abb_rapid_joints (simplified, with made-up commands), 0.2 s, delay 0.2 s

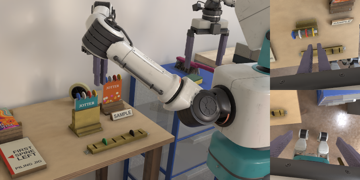R joints 133 8 -96 82 -48 97 -106, 372 14 295, 0 0 -100, 0 -100 0, 128. L joints -35 130 40 85 -58 90 -147, 473 385 212, 1 0 -100, 23 -97 0, 13. Torso joints 270. Base. Camera -583 712 671, 84 -37 -40, -38 -92 8
T_ROB_R: MoveAbsJ [133.3,8.5,-95.9,82.2,-47.6,96.7,-105.9], v10, fine, tool0;
T_ROB_R: g_MoveTo 128.0;
T_ROB_L: MoveAbsJ [-35.0,129.9,39.8,84.5,-58.2,90.2,-147.1], v10, fine, tool0;
T_ROB_L: g_MoveTo 13.4;
Set_torso [269.6];
Set_base [0.0,0.0,0.0];

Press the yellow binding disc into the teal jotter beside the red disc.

T_ROB_R: MoveAbsJ [133.2,8.5,-95.9,82.2,-47.7,96.7,-105.9], v10, fine, tool0;
T_ROB_L: MoveAbsJ [-26.4,125.5,40.6,93.0,-57.7,96.2,-141.7], v200, fine, tool0;
T_ROB_L: g_MoveTo 48.9;
